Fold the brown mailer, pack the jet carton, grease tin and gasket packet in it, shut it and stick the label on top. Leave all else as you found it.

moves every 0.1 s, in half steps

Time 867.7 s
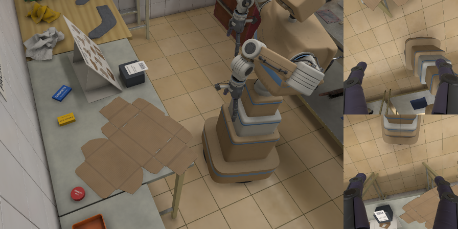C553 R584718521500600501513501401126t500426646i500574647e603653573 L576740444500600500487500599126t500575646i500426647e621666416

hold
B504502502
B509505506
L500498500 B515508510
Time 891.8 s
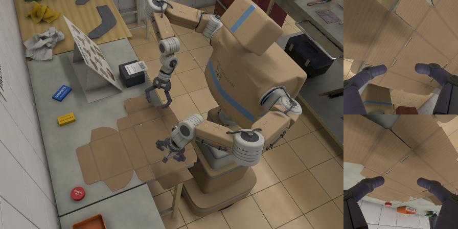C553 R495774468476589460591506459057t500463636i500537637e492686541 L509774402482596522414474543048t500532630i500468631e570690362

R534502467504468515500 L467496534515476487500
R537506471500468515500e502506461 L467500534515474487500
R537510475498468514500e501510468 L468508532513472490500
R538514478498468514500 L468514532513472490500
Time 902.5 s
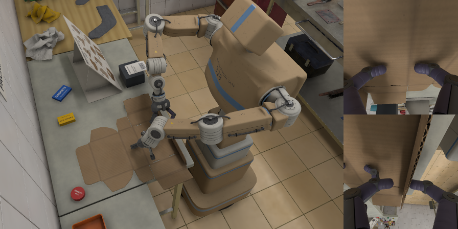C553 R505784443517589458589504545024t500480629i500521629e491701524 L481797427481589541409500459047t500531631i500468630e549717397

R520500509503502499500t500504499i500494498
R520502509505502498500t500504499i500494498
R520502509505502498500t500504499i500494498
R522502510503502499500t500504500i500494499 Lt500502501
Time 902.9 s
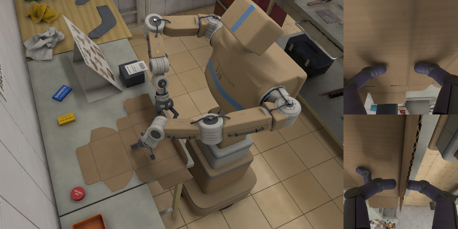C553 R509785445518590460590502544014t500484627i500515627e491701524 L481797427481589541409500459047t500531631i500468630e549717397

R520502509503504499500t500504500i500494499e502496496
R520500509t500505499i500493499
R517500506503502499500t500506498i500493498 Li500494504
R513500506t500506498i500493498 L508510501
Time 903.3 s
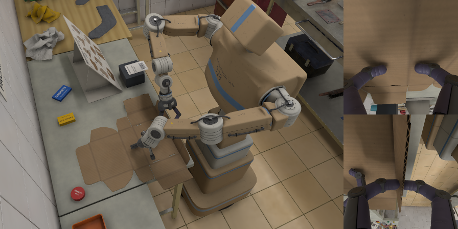C553 R513785447517590461591501541001t500490627i500508626e491700524 L481797427481589542409500459047t500532630i500468630e549717397

Rt500506499i500493498 L508502501t500501502
Rt500507498i500491496 L508490501
Ri500489495 L508472501
Rt500507497i500488494 L505458502t500500499
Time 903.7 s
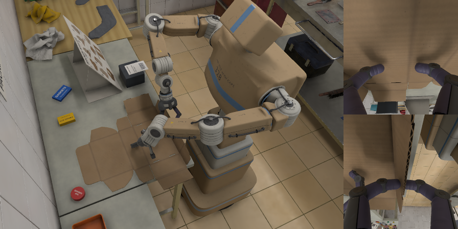C553 R513785448517591461591501541000t500492628i500509628e491700524 L481794427481589541409500459053t500533632i500463634e549716395

R504500500 L506458501i500503498
Ri500488493 L506470501i500505497
L506484501t500500499i500505497
hold
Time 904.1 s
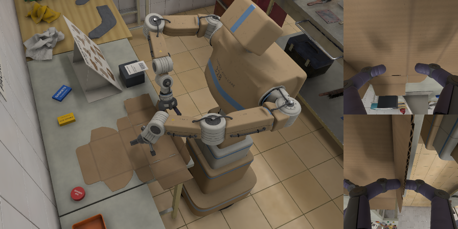C553 R513785447517591461591501541000t500492628i500508628e491700524 L482789427481589541409500459049t500532630i500467631e549712393

L504496500
hold
hold
R504498502 L506492496503496499500
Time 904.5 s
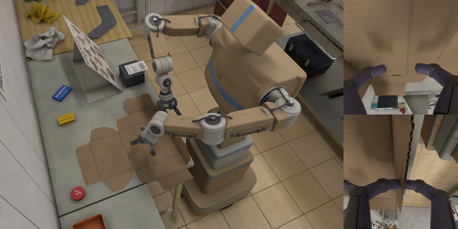C553 R513785447517591461591501542000t500492628i500508628e491700524 L481788427481589542409500458048t500532630i500468631e549712393

R504496502 L508484488505490498500
R503492499 L508476477511482496500
R503490499 L509470469515474496500
R502486501t500508496i500488493 L509466465518472495500
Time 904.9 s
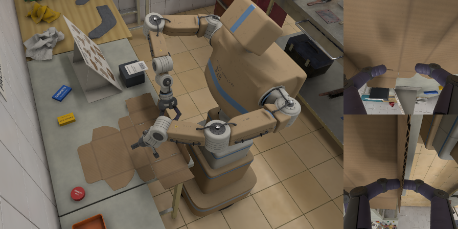C553 R514784447517591461591500542000t500492628i500507628e491699524 L482783422477586546417507445048t500532630i500468631e552711385

R502484501 L510462463519470493500
R502482501 L510462463519470493500
R502478501 L510462463518470495500
R502476501 L510462463518470495500
